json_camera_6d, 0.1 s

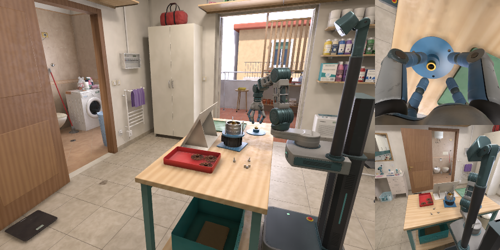R 556 -35 1704, 1 96 29, -71 -19 68, 63, tips 0 -41 158, 41 0 158, 0 41 158, -41 0 158. Base. Camera 585, -1 -96 -29
{"arm": {"position": [0.556, -0.035, 1.704], "rotation": [-0.704, 0.211, -0.678, -0.710, -0.195, 0.677], "gripper": 0.063, "thumb": [0.000, -0.041, 0.158], "index": [0.041, 0.000, 0.158], "middle": [0.000, 0.041, 0.158], "ring": [-0.041, 0.000, 0.158]}, "base": [0.000, 0.000, 0.000]}

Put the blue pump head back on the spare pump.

{"arm": {"position": [0.572, -0.013, 1.727], "rotation": [-0.682, 0.225, -0.696, -0.731, -0.193, 0.654], "gripper": 0.064, "thumb": [0.000, -0.042, 0.158], "index": [0.041, 0.000, 0.158], "middle": [0.000, 0.041, 0.158], "ring": [-0.042, 0.000, 0.158]}, "base": [0.000, 0.000, 0.000]}
